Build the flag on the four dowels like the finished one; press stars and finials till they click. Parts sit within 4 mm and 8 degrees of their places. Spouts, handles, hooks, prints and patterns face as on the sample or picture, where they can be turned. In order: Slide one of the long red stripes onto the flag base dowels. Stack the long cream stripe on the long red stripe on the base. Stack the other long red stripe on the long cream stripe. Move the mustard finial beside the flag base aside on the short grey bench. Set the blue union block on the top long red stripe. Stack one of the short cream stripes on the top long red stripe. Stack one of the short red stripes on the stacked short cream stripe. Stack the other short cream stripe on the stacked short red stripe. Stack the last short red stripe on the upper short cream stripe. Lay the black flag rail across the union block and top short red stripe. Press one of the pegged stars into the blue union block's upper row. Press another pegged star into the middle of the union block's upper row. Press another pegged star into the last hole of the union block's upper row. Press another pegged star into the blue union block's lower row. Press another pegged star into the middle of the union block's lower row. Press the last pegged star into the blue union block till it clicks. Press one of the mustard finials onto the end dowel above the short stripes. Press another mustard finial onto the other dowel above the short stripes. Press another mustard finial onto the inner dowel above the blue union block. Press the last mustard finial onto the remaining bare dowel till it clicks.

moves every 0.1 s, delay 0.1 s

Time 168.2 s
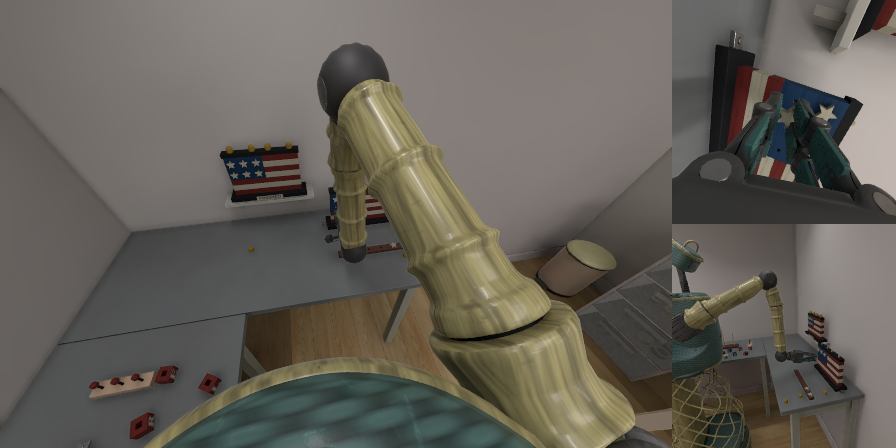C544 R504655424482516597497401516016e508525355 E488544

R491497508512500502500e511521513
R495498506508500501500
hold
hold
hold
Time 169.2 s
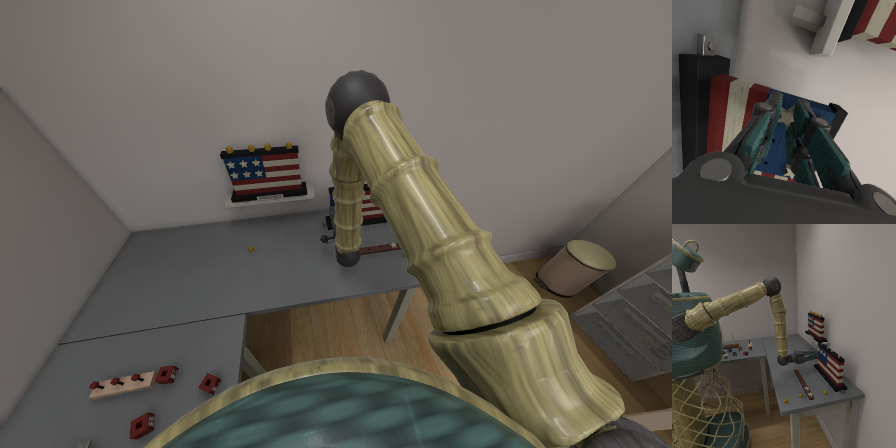C544 R500655428482500598499400500016e511534360 E488544

R505503503
R502502503
R500500504
R499500505
R499500506
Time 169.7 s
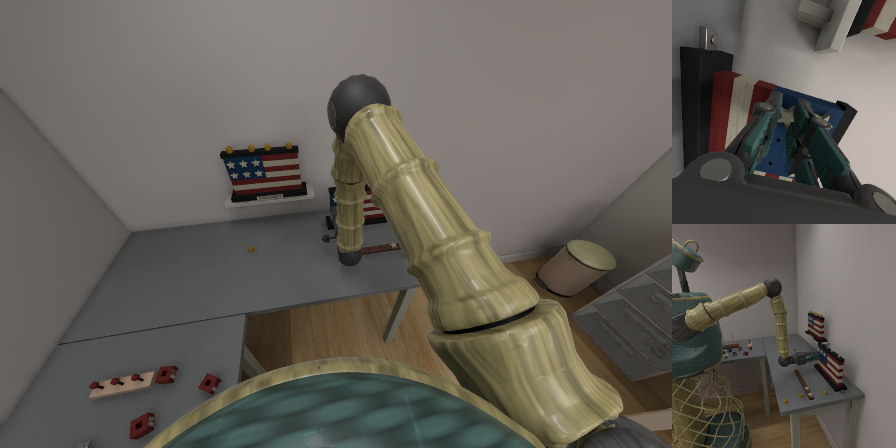C544 R502656430482500598499400500016e511536361 E488544

R498500507
R498500510
R498500509500500500500
R500500503
R500500503
hold
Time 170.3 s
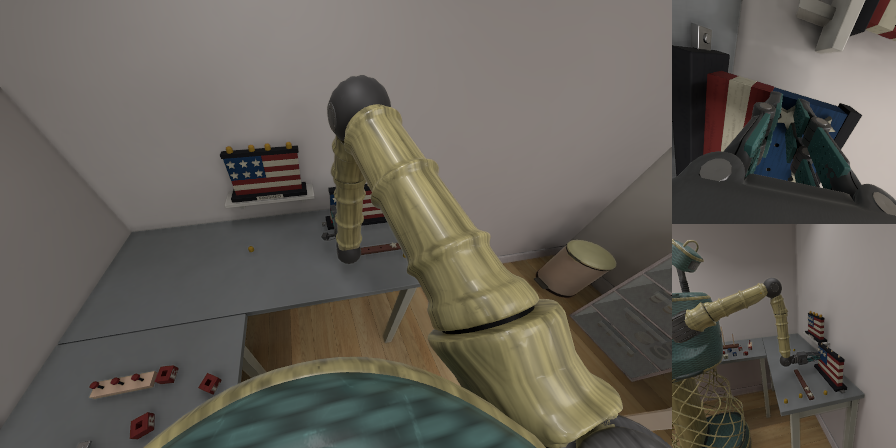C544 R501656432482500598499400500016e511536361 E488544

hold
R500500500
R501500498
R501500497
hold
R500500498500500500500
hold
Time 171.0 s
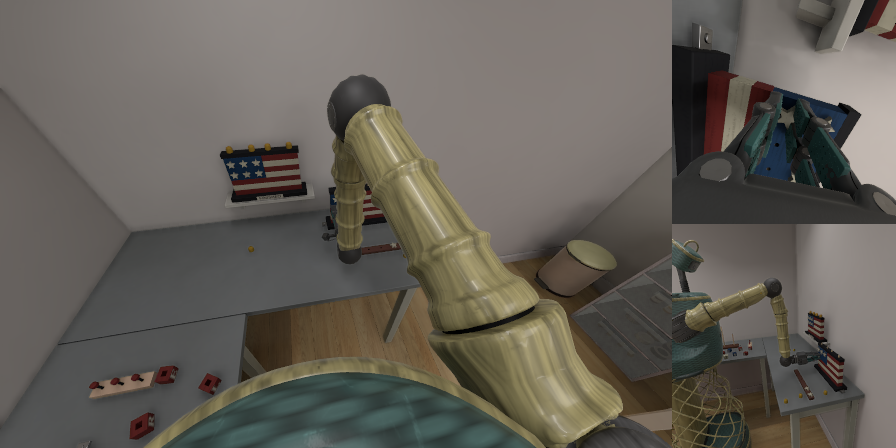C544 R501656432481500598499400500016e511536361 E488544

R500500499500500500515
hold
hold
hold
R500500498
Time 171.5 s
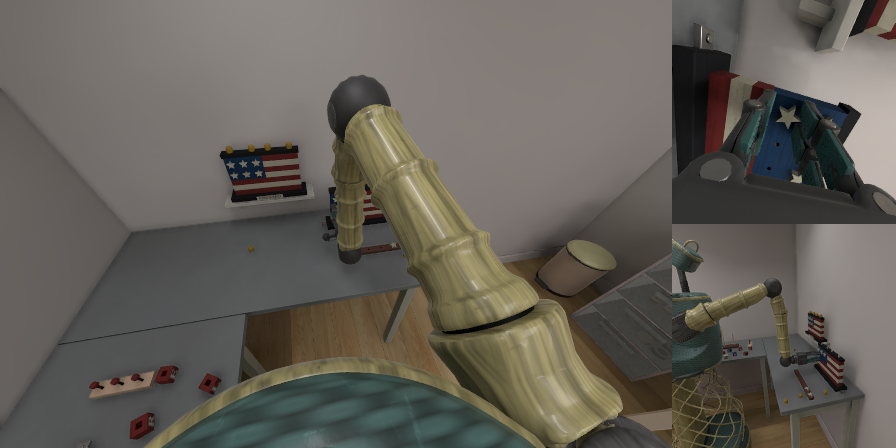C544 R501656431481500598499400500032e511536361 E488544

R501500492
R503500486e502498500
R507500485497501499500
R511502487492500499500
R517503489487500498500
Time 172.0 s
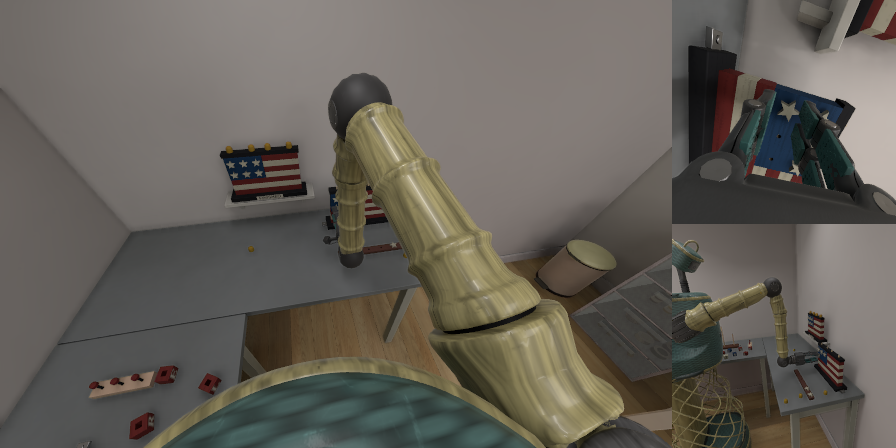C544 R503656427482502598499400502032e512534361 E488544

R523504490484500497500
R525505490482500497500
R526505490480500497500e522468491
R526505490480500496500e523468490
R526505490480500496500e523470490
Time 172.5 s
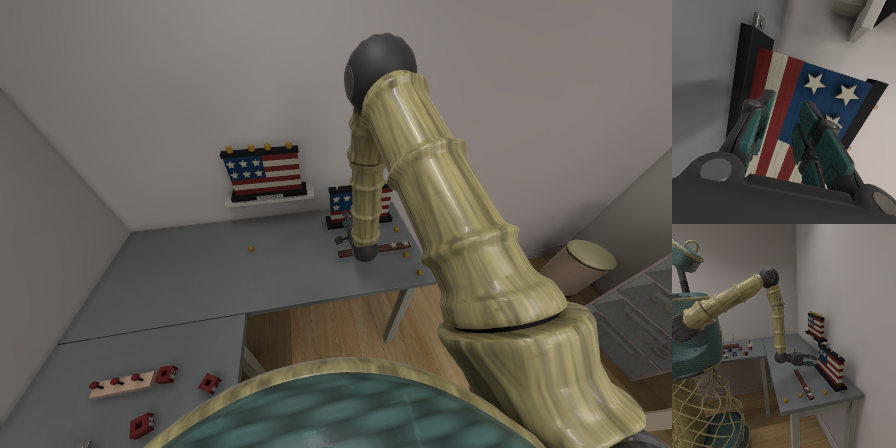C544 R515658421482531593494405531032e520520357 E488544

R526505489480500496500e523472489
R525504489480500496500e524474489
R525505489480500496500
R526504490481500497500
R526504490481500497500
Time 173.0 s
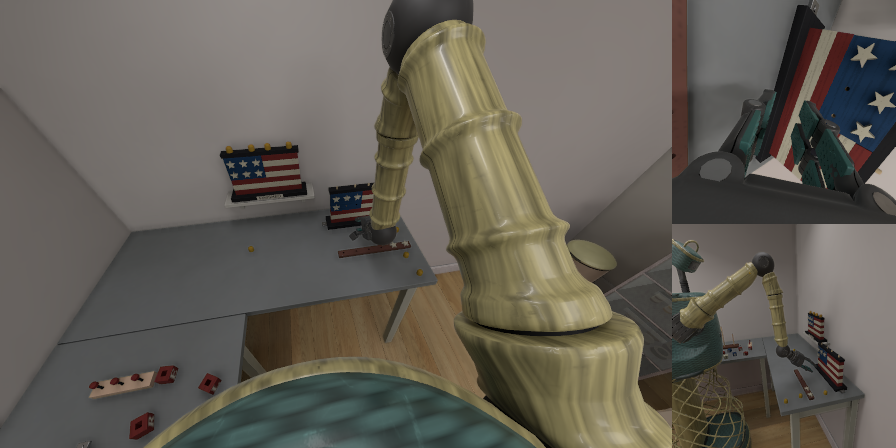C544 R529661416486564576488423563032e533506352 E488544

R526505489480500496500
R526504489480500496500
R526504489480501496500
R526504490480501496500
R526505490480500497500
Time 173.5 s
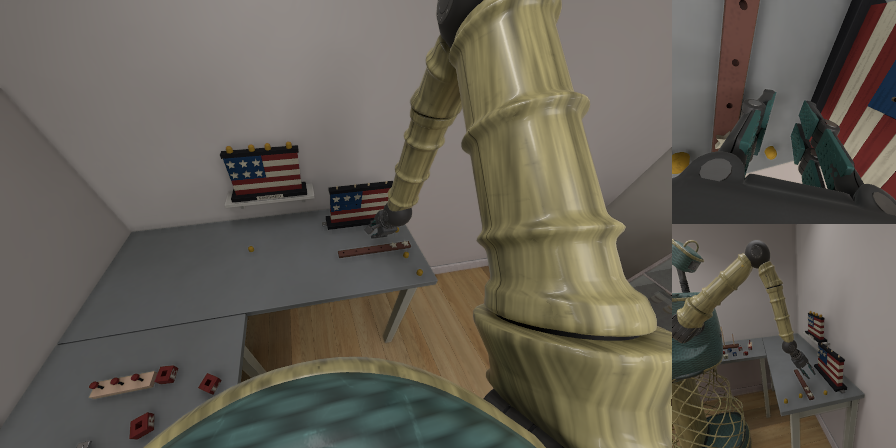C544 R543664410491587548484451586032e549498348 E488544

R525505490481500497500
R524505490481500496500
R521507491481500496500
R518508492482500497500
R512508495487500498500e509512508
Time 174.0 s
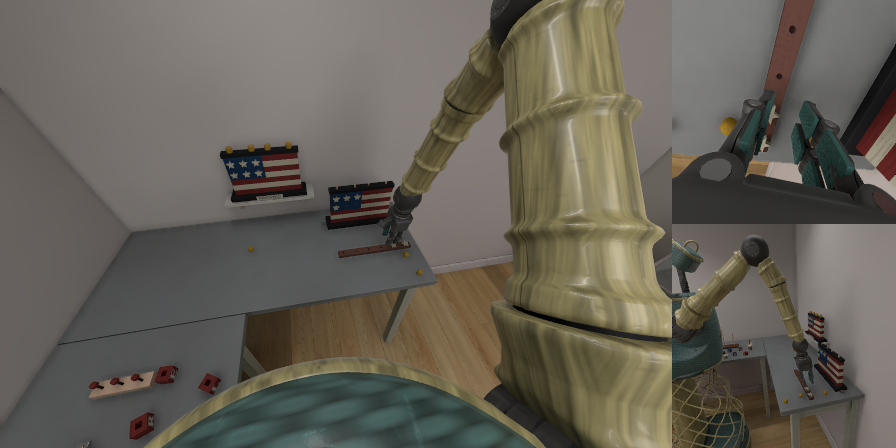C544 R557667404497599514482485597032e567500349 E488544

R506506497491500498500e500509507
R501503498e498506504
hold
hold
hold
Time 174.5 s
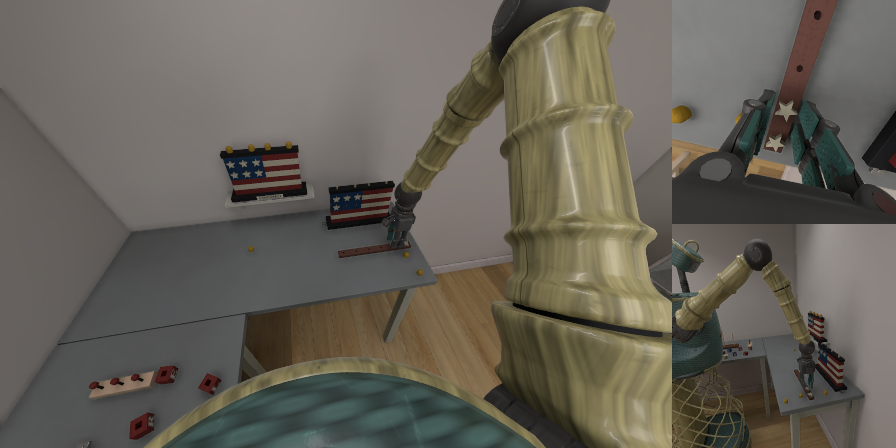C544 R561670403500600500482500598032e570504351 E488544

R499505500
R499509500
R499510500
R500509500
R500506499500499500500
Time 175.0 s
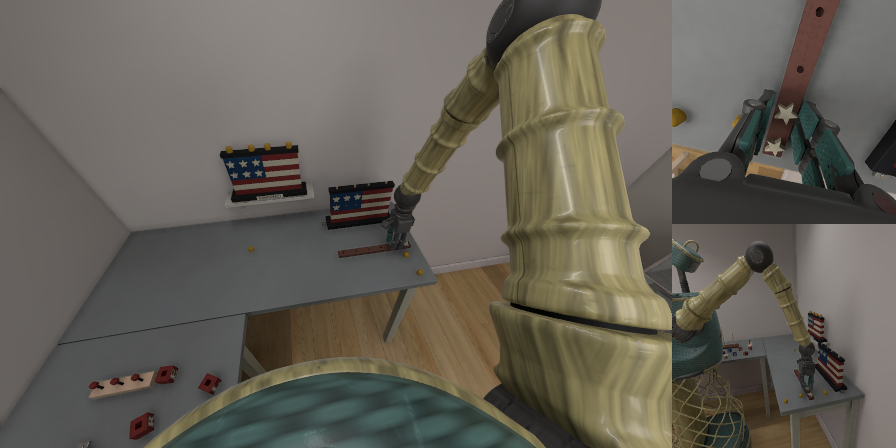C544 R560672403500600500482500598032e570506353 E488544

hold
hold
R500499500
hold
hold
R500499500500500500469
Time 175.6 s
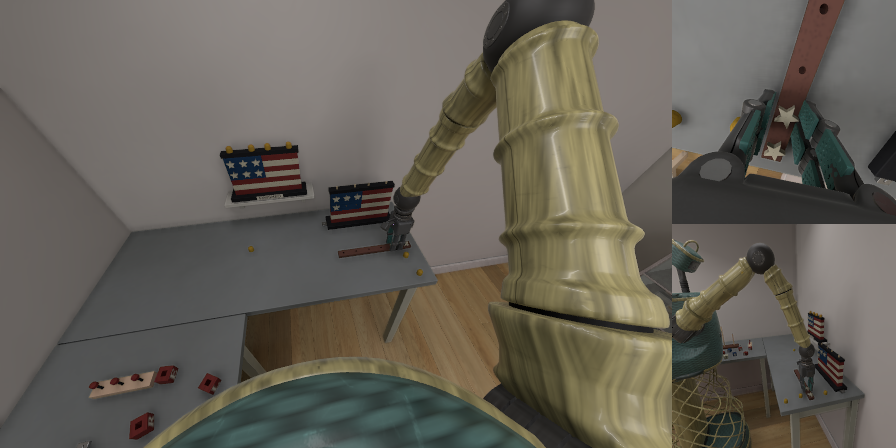C544 R560674403500600500481500598032e570507353 E488544

hold
hold
hold
hold
hold
R499496500
